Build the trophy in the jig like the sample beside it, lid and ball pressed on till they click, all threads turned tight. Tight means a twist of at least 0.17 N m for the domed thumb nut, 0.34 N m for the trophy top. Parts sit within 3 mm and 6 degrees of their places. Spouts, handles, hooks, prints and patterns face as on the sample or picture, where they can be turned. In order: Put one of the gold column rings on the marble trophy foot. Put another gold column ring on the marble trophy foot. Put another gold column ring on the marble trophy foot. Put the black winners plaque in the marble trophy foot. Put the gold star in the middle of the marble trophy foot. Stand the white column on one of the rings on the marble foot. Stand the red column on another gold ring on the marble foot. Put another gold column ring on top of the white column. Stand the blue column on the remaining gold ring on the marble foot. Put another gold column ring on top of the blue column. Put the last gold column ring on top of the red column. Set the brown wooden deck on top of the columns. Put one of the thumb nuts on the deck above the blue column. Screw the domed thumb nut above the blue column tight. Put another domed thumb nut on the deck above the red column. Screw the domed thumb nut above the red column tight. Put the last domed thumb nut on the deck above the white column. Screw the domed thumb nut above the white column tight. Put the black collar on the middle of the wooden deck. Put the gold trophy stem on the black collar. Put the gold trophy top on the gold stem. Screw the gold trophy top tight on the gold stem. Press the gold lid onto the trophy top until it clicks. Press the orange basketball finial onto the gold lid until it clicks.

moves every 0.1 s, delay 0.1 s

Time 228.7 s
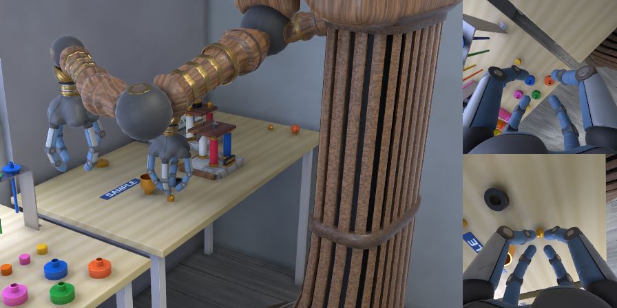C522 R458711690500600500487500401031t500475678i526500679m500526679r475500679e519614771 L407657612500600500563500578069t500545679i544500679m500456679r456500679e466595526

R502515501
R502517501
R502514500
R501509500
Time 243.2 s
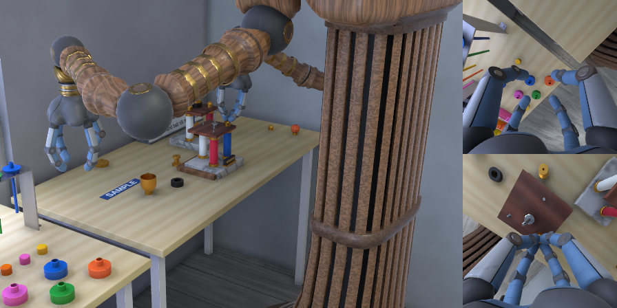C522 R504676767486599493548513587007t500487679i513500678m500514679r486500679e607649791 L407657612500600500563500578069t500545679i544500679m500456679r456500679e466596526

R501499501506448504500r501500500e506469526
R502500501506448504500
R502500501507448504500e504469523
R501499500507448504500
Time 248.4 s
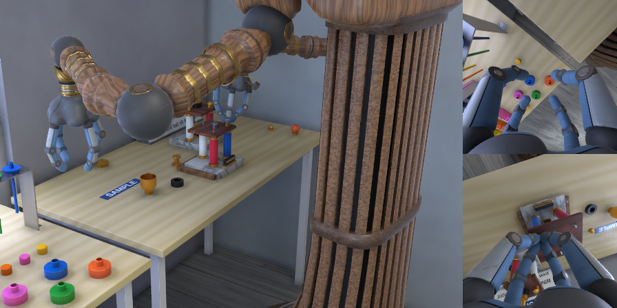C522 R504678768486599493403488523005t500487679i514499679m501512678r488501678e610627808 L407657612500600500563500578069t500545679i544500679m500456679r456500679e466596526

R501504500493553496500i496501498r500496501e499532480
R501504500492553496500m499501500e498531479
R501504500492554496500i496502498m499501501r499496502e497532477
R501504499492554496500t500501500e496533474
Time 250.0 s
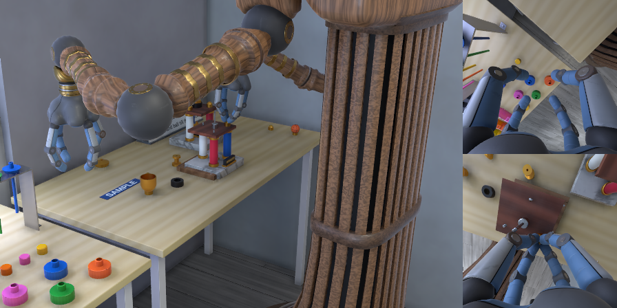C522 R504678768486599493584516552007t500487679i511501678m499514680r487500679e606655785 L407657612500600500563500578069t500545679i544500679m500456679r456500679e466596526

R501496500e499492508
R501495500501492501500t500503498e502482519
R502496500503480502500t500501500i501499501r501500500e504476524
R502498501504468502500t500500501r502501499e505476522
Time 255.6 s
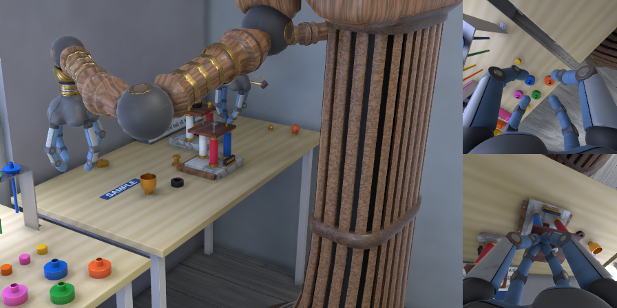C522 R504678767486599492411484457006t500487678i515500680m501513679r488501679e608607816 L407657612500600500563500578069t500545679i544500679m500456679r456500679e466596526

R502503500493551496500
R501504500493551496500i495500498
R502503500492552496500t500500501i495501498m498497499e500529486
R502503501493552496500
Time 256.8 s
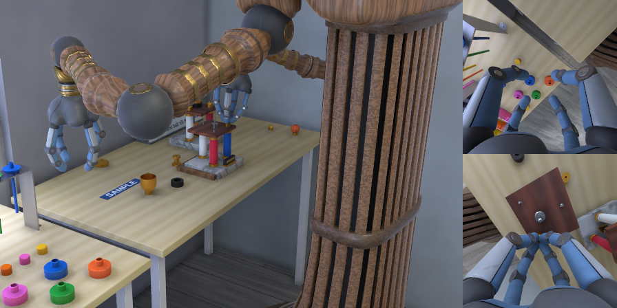C522 R504678768486599492533512594006t500485680i512499678m500511678r487498679e609645795 L407657612500600500563500578069t500545679i544500679m500456679r456500679e466596526

R501504499494544496500t500504498i500501501m498501501e497509492
R501504500496532497500r503502498e497507494
R501504500498516499500t500504498i500501500m497502501e499506494
Rr504501498
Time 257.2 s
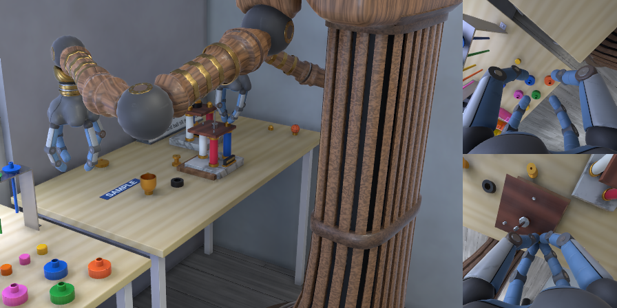C522 R504678768487599493583515553005t500486680i513499679m501511678r486500679e607652789 L407657612500600500563500578069t500545679i544500679m500456679r456500679e466596526

hold
Rt500504498m497503502r505501498
R501501500m496503502
R501497500t500504497
R501495500501494501500m496503502r505500498
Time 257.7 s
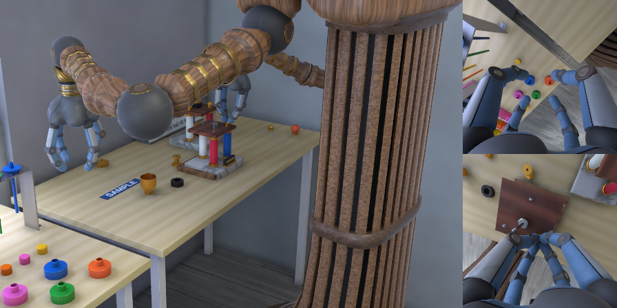C522 R504678768486599493584515552005t500488679i513500679m500512679r487501679e606652789 L407657612500600500563500578069t500545679i544500679m500456679r456500679e466596526

R502496500503480502500t500501499m500501500r502500499
R502497500504466502500t500499501i500499500m501498499r500499500e504479520
R502499500506455503500t500499501m502498499
R501500500507449504500m501498499e505470525
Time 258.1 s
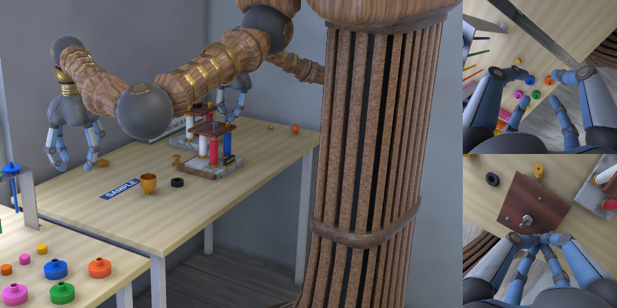C522 R504676768487599493558514580007t500488679i513501679m499514680r487500679e608644796 L407657612500600500563500578069t500545679i544500679m500456679r456500679e466595526

R501499500507448504500
R502499501506448504500e503469522
R502499501506448504500
R502499501506449504500e502471518
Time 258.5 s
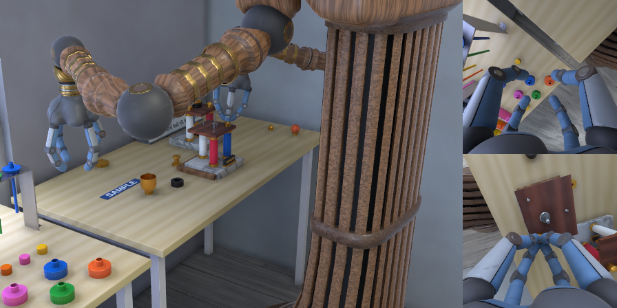C522 R504677768487599493483505598006t500487679i513500679m500514679r487500679e609631806 L407657612500600500563500578069t500545679i544500679m500456679r456500679e466596526

R501499500506450504500
R501500500506450504500e499472515
R501500500506450504500
R501499500507450504500
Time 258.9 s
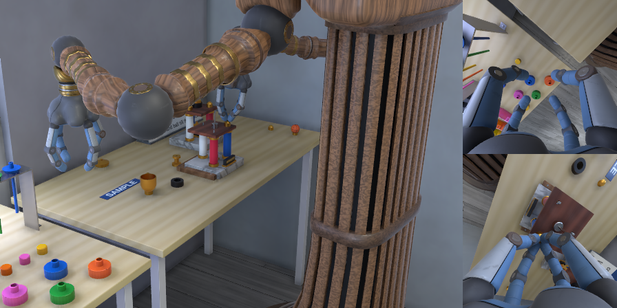C522 R504677768487599492426495567006t500487679i513500679m500514679r487500679e609621811 L407657612500600500563500578069t500545679i544500679m500456679r456500679e466596526

R501499500507450504500e497472512
R502499500506450504500
R502499501506450504500
R501500500506451504500e496476508
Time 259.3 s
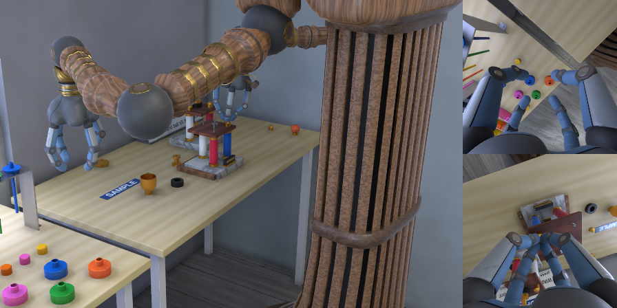C522 R504677767487599492402486486006t500487679i513500679m500514679r487500679e608607817 L407657612500600500563500578069t500545679i544500679m500456679r456500679e466596526

R501500500507452504500
R502499500507452504500
R502499500506452504500
R501499500506452504500e494475506
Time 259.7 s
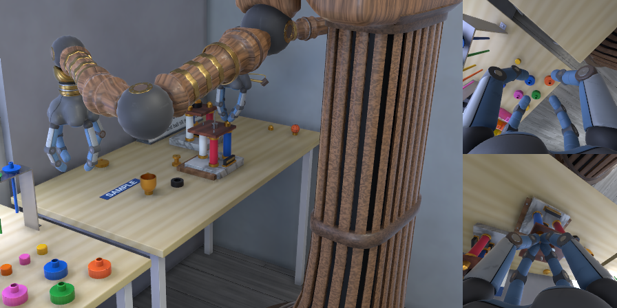C522 R504677768486599493438486423006t500487679i513500679m500514679r487500679e606597819 L407657612500600500563500578069t500545679i544500679m500456679r456500679e466596526

R501499500507453504500
R502500500507453503500
R501500500506452503500
R501499501506452504500
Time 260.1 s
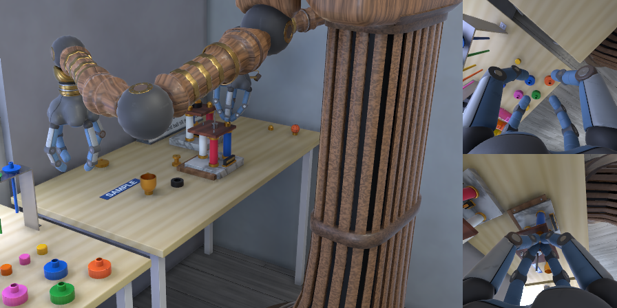C522 R504677767487599493496492400006t500487679i513500679m500514679r487500679e604589821 L407657612500600500563500578069t500545679i544500679m500456679r456500679e466596526

R502499500506452504500e493480502
R502499500507452504500
R501499501507452504500
R501499500506452504500e493481501
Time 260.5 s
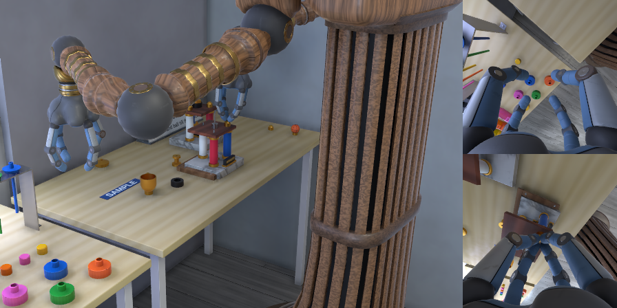C522 R504677768487599493571504429006t500487679i513500679m500514679r487500679e600578822 L407657612500600500563500578069t500545679i544500679m500456679r456500679e466596526

R501500500506452504500
R502500500506452504500
R502499500506454504500
R502499501506459503500e491485499
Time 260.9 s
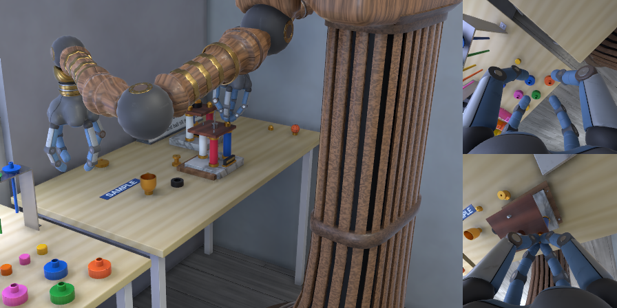C522 R504677767486599492599513495006t500487679i513500679m500514679r487500679e598571822 L407657612500600500563500578069t500545679i544500679m500456679r456500679e466595526

R502502501505469502500
R501506500502484502500
R501508500499501500500
R502505500497520499500
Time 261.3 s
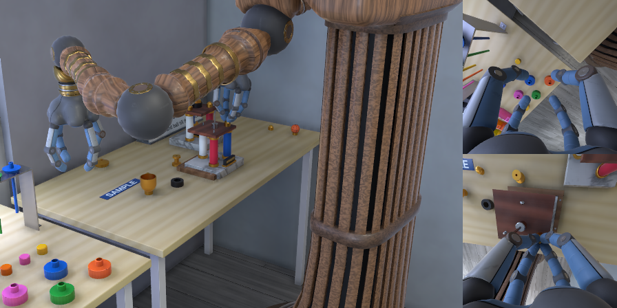C522 R504678768486599493593515532006t500487679i513500679m500514679r487500679e596568822 L407657612500600500563500578069t500545679i544500679m500456679r456500679e466596526

R501504500495535498500e503515500
R501504501494544497500i499500499r500499500
R501503501493548496500i499501499
R501503501493549496500
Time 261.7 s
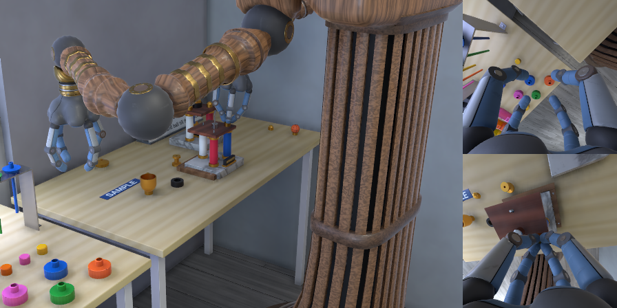C522 R504678767486599492598513488006t500487679i514499679m502513679r487502679e599573822 L407657612500600500563500578069t500545679i544500679m500456679r456500679e466596526

R501503500494549496500i498501499m498499499r500497500e504521499
R501503500494549496500m497499499
R501503500494549496500r501496500
R502503500493549496500i498502499m496498499r501495500
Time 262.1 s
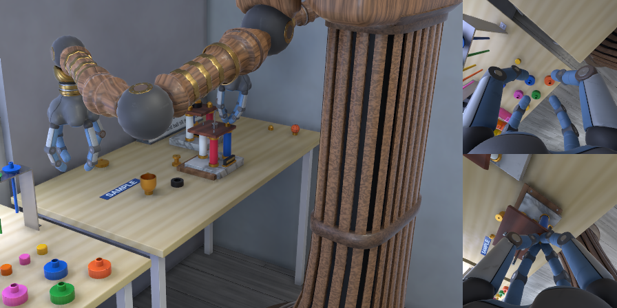C522 R504678768486599492559502419007t500487679i513499679m502514679r486502679e602585822 L407657612500600500563500578069t500545679i544500679m500456679r456500679e466596526

R501504500493549496500m496497499e505523497
R501504500493549496500m496497499e503522496
R501504500494550496500m496497499r502495500
R501504500493551496500i498503500
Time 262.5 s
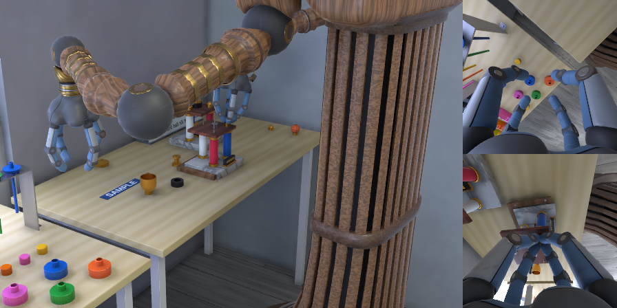C522 R504678768486599492491491401008t500487679i513499679m501514679r486501679e605594820 L407657612500600500563500578069t500545679i544500679m500456679r456500679e466596526

R501505501493551496500m495497499r502495499
R501505501493551496500m496497499e504526493
R501505500493552496500r502494499
R501506500493552496500i497504499
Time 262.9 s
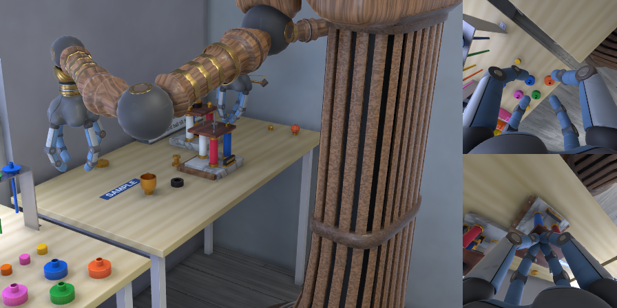C522 R504678767486599492425484436007t500487679i514498679m501514679r486500679e608605817 L407657612500600500563500578069t500545679i544500679m500456679r456500679e466596526

R501506501493551496500i497505499m495496499r503495499
R501506501493551496500t500502499e502530488
R501506500493552495500i496507498r503495498e501529488
R501507501493552495500m493497498e500531486
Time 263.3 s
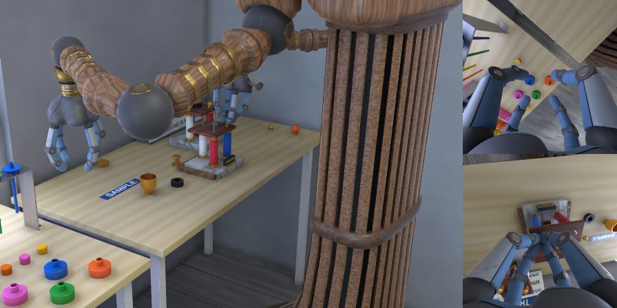C522 R504678767486599492401486506007t500486679i514498680m502513679r487500679e610617812 L407657612500600500563500578069t500545679i544500679m500456679r456500679e466596526

R501507501493551496500i496507498e501532484
R502507500493552496500t500503499m492497498e501533482
R501507500493553495500i495508497e499534480
R501508500493554495500t500504498e498534479
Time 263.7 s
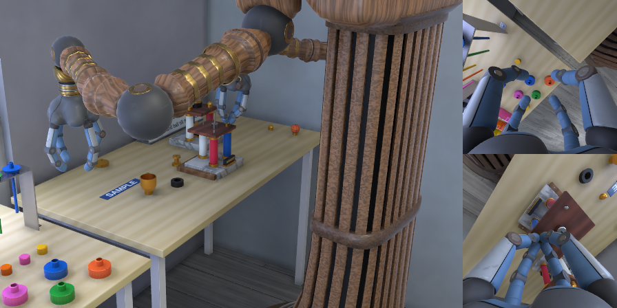C522 R504678768486599492433496574008t500486680i514498680m500514679r488500678e610630805 L407657612500600500563500578069t500545679i544500679m500456679r456500679e466596526

R501507500493554496500i494508497m494496498e498534477
R500507500493554496500i494509497m496495498e497535475
R500508501492554496500t500504498r502496500e495534473
R501508501492554496500i494507498m496496498e494533471
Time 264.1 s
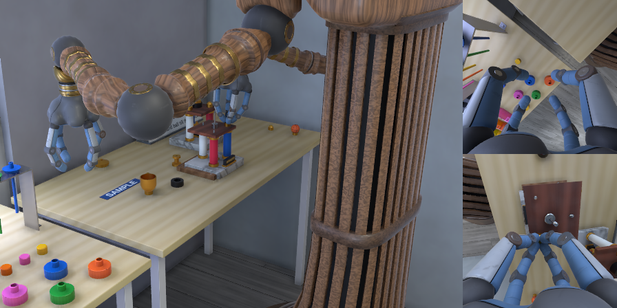C522 R504678768486599492495507600007t500486679i514500679m499513679r487499678e610641798 L407657612500600500563500578069t500545679i544500679m500456679r456500679e466596526

R501508500493550496500r502496500e496518484
R500508500494544496500t500505498i494505498e500496504
R500506500496530497500i493503496m496497498e500491507
R501502500498514498500t500505497e498497502
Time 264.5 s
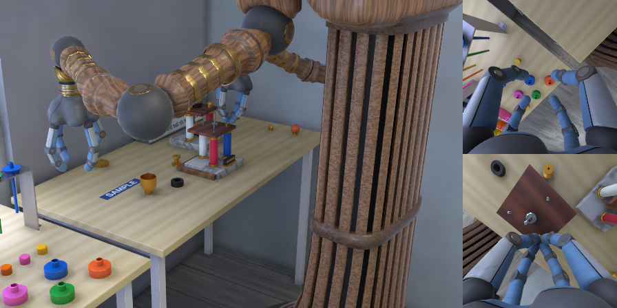C522 R504678768486599492567515573006t500486679i514503680m498512679r487500679e609645794 L407657612500600500563500578069t500545679i544500679m500456679r456500679e465596526

R501498500i493501496m498497498
R501494500r503497498
R501494500i495499497m502499500
Rt500501500i501497500m504500501r502501499
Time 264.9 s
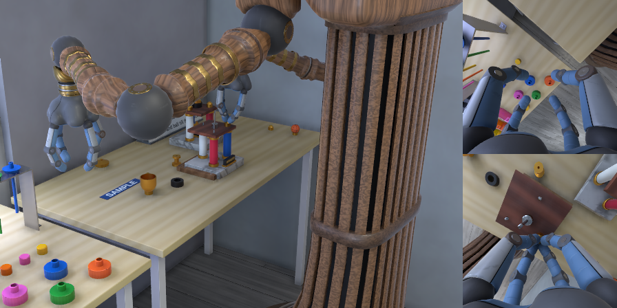C522 R504677768487599492571515568004t500488678i510504678m496512678r486498680e608645795 L407657612500600500563500578069t500545679i544500679m500456679r456500679e466596526

Rt500499501i502496501m504501501r501502499
R502499500i502497501
hold
hold
R501500500501499500500t500497500i503499500m501502500r498500500
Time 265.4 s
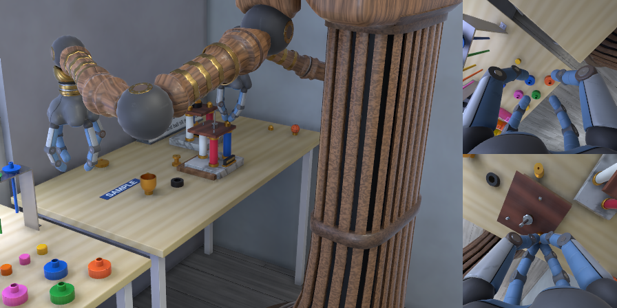C522 R504676768487599492572515568007t500487679i513501679m499514679r486500679e608645795 L407657612500600500563500578069t500545679i544500679m500456679r456500679e466596526

R500499500501496499500t500491500i509499500m501508500r492500500e494492507
R500499499502492497500t500489500i511500500m500510500r490500500e489480517
R499499500504489495500t500492500e485468525
R499499499505487494500m500505500e480461527
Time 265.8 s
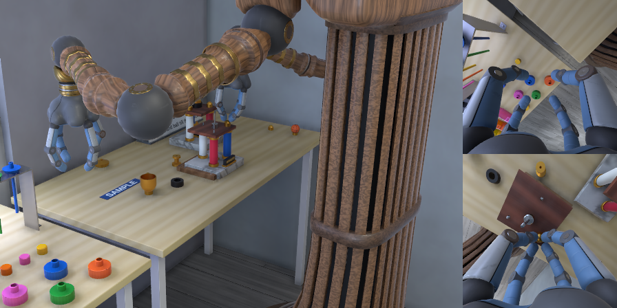C522 R503676767491599494566511574023t500478679i521500678m500521679r479500679e604637801 L407657612500600500563500578069t500545679i544500679m500456679r456500679e466596526

R499498499504486494500e478461524
R500499499503488495500
R500499499502489497500e488483509
R501500499501487499500e493478511
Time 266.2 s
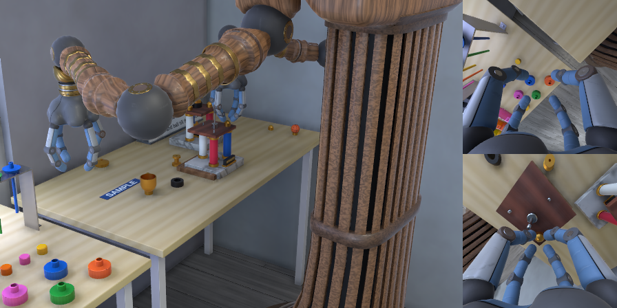C522 R503676767500600499551501586028t500476679i524500679m500524679r476500679e597625809 L407657612500600500563500578069t500545679i544500679m500456679r456500679e466596526

R502500500500485500500e497472514
R502500501500481500500
R501500501500478500500e499485507
R501500500500479501500
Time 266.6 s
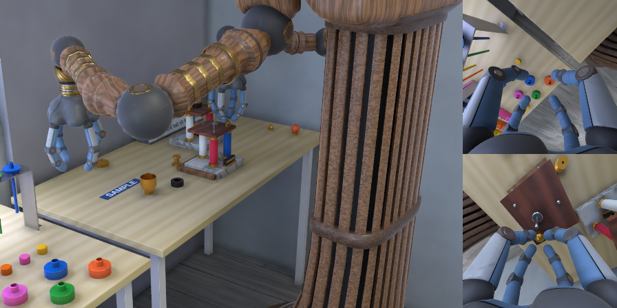C522 R503676767500600500527499596029t500476679i524500679m500524679r476500679e595615813 L407657612500600500563500578069t500545679i544500679m500456679r456500679e466596526

R501500500500481501500
R501503500499485500500
R502505500499489500500
R502508500500490500500
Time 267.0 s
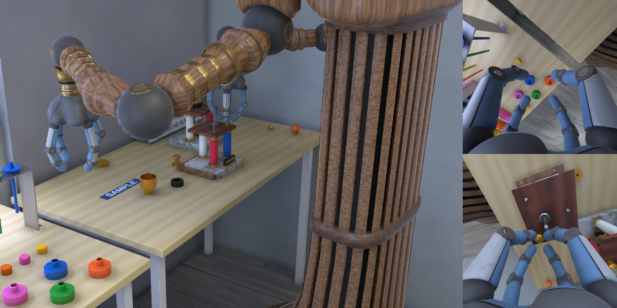C522 R503677767500600500501500600029t500476679i524500679m500524679r476500679e596613814 L407657612500600500563500578069t500545679i544500679m500456679r456500679e466596526

R501510500500491500500e498497501
R501509500500493500500
R501506500500495500500
R502503500
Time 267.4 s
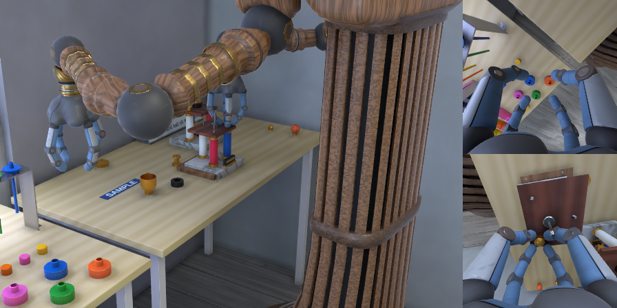C522 R503681767500600500488500599028t500476679i524500679m500524679r476500679e595612814 L407657612500600500563500578069t500545679i544500679m500456679r456500679e466596526

hold
Rr499501500
Ri500499500
Rt500502500i498499500m500497500r503501500
R501500500t500505500i495500500m500495500r505500500
R501499500
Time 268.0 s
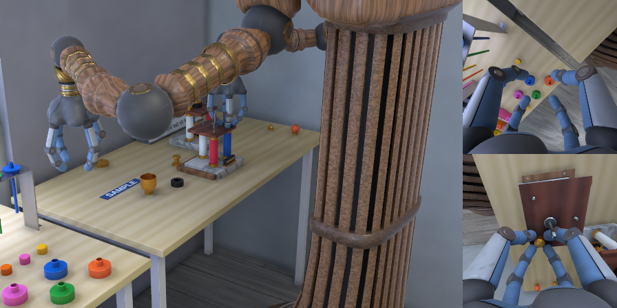C522 R503681767500600500487500599026t500477679i523500679m500523679r477500679e595612814 L407657612500600500563500578069t500545679i544500679m500456679r456500679e466596526

Rt500505500i495500500m500495500r502500500
Rt500503498i496500497m500495497r506500497
Rt500510494i487500492m500485491r516500491
Rt500514491i481500488m500479487r523500487
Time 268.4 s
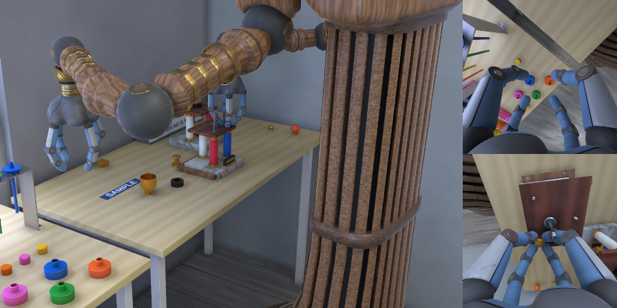C522 R503681767500600500487500599019t500481678i518500678m500519678r480500679e595612814 L407657612500600500563500578069t500545679i544500679m500456679r456500679e466596526

Rt500512493i484500491m500482490r520500489
R501498500500501501500t500513492i482500489m500480488r521500487
R501498500500508501500t500515491i479500488m500477486r524500486
R501498500500515500500t500516491i478500487m500476485r525500485
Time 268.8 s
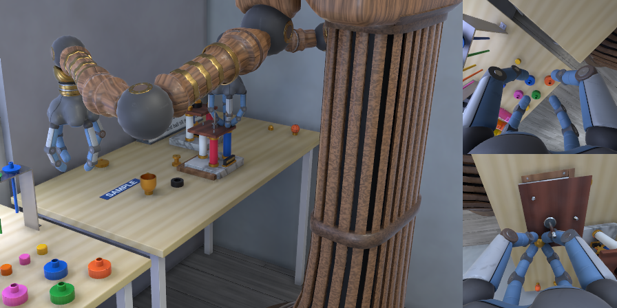C522 R503682767500600500492500600017t500481678i518500677m501518678r481501678e596613814 L407657612500600500563500578069t500545679i544500679m500456679r456500679e466596526

R501498500500518500500m499476485
R501498500500518500500m497477485r524498485e500507497
R501498500500518500500
R501498500500518500500i477504486m494477486r522495486
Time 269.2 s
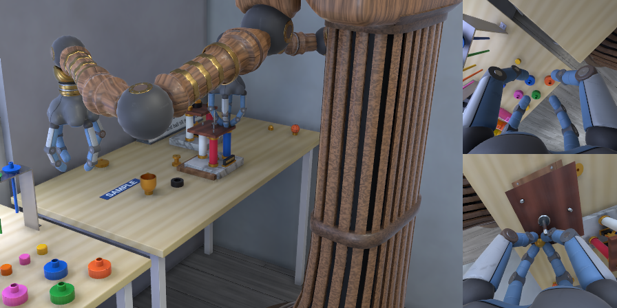C522 R503682767500600500519500598017t500481678i518497678m504518678r482504678e596617812 L407657612500600500563500578069t500545679i544500679m500456679r456500679e466595526

R501498501500519501500
R501498501501519500500t500516490i477507486m491477485r522492486e500508497
R502498500501519500500
R502498500500518500500i478509486m490477486r523490486
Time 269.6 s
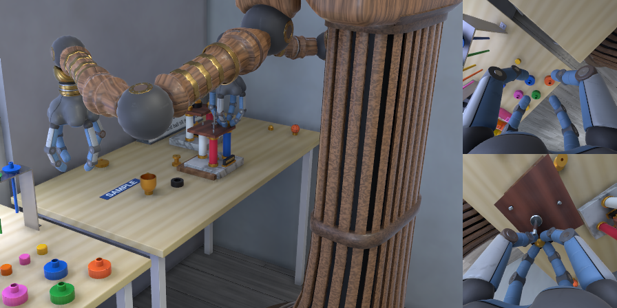C522 R503682767500600500546500589017t500482678i518496677m505518677r482505678e597622810 L407657612500600500563500578069t500545679i544500679m500456679r456500679e466596526

R502498500500513500500
R501498501500509500500i479510487m489477486r524488485
R501498500500507500500i482509488m491480487
R501498500500507500500e498500500
